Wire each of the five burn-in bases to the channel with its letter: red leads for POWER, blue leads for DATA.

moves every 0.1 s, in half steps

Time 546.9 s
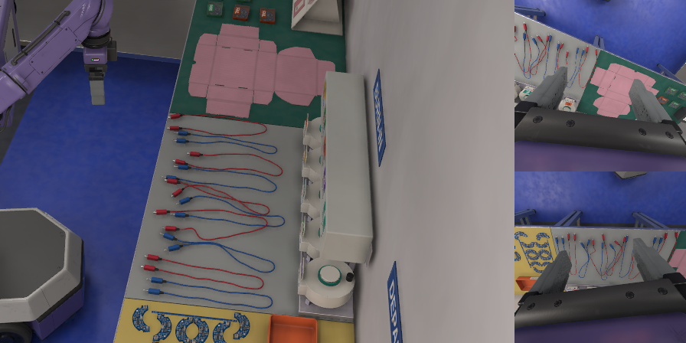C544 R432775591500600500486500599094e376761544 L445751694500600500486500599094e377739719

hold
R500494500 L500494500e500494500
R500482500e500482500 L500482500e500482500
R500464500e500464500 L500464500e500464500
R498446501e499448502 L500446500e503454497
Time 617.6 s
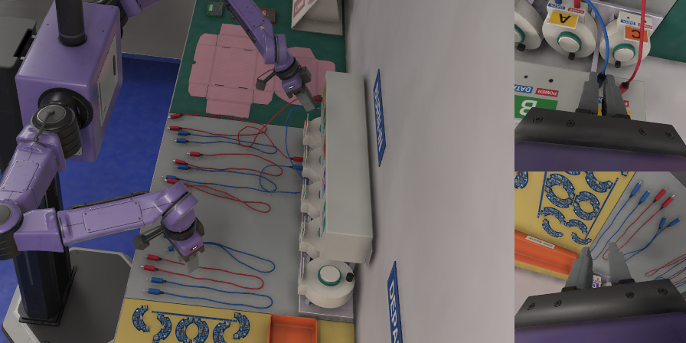C544 R491827508514598510441500581027e401779484 L569832660557582496507500600012e481760718

L527500498499500498500
L531500499
L535498498
L535500498500498494500e511512488
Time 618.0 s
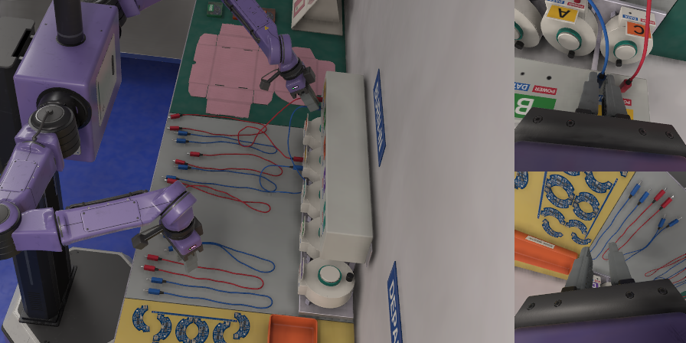C544 R490827508514598510441500581027e401779484 L571832659556583496507500600012e482760716

L537502499501498489500
L534502500
L529502500500500492500
L529500500498500494500
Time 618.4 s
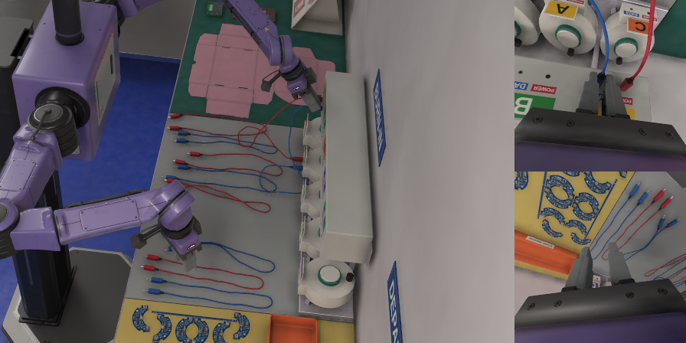C544 R489826508515598510441500581027e401779484 L572832659558582497507499600012e483761715

hold
hold
hold
R508506500500496500500 L516500499499500496500
R507510502500490500500 L504500501499500498500
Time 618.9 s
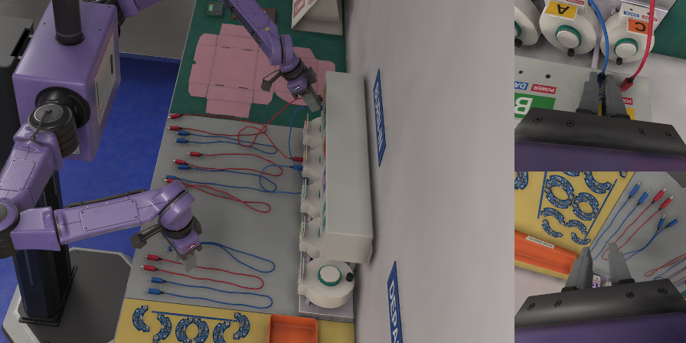C544 R489826508515598510441500581027e401779484 L572832659557582496507500600012e483761715

R502518508502476499500 L502500499
R494526514504460499500 L502500499500500500510
R482538522505436496500 L502500499500500500508
R476550530507418496500
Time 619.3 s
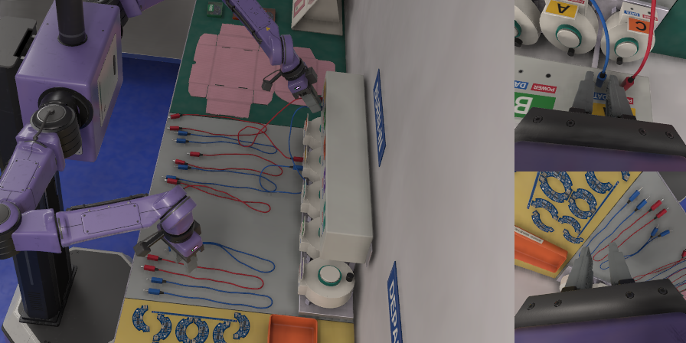C544 R489830510513598515426500567027e400780484 L573832659557582496507500600020e483761715

R470558534509404495500 L494500500
R468560539509398495500 L482498503
R466560539511394497500 L458494506
R465562538510394499500 L429492509
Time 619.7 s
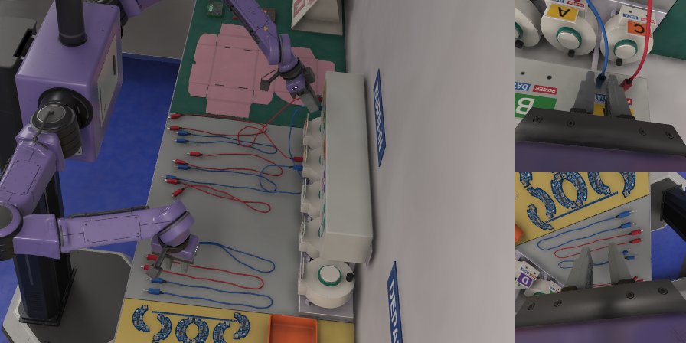C544 R484840516504597525401500516027e400781484 L570832659557582496507500600020e481760717

R462562534511394501500 L396490514501504502500e448492564
R462562532511394501500 L368488527499508504500
R460560533511394503500 L350488551502518512500
R462560532510394505500 L346488577503528518503
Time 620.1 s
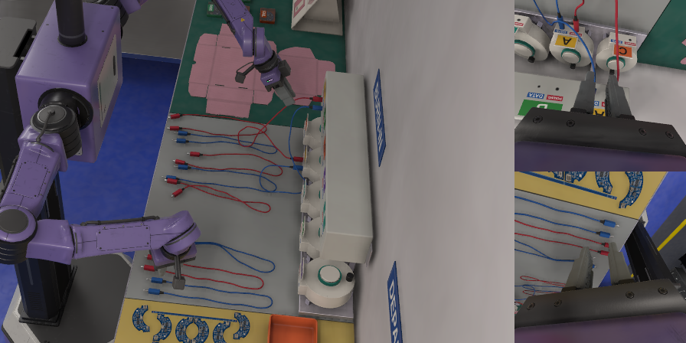C544 R478851522486595528410500455027e407781483 L550830664556583494511500599020e470759730

R461560530508394506500 L356492599506538525500
R464558525506396507500 L369494614507546531505
R468550520507400508500 L384496620510552533500
R477542513504406507500 L391498624512554534500
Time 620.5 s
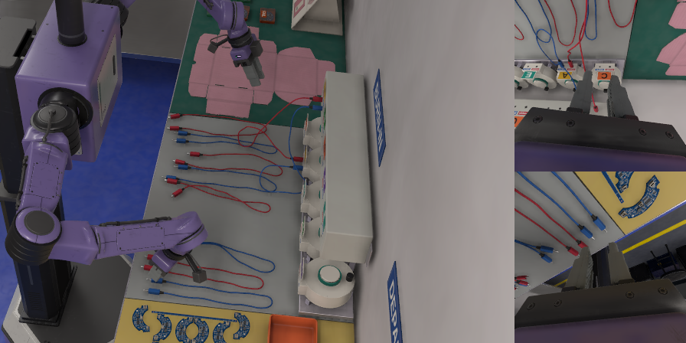C544 R471861527468593517452500412027e418781483 L528828682540590486534499594026e445770747

R483538507502424508500 L395498625515554531500
R490536503502442506500 L401498623517552530500
R496532499501466504500 L412496610516544526500e426568503
R499524498500482500500 L429496592515536521500e444542500
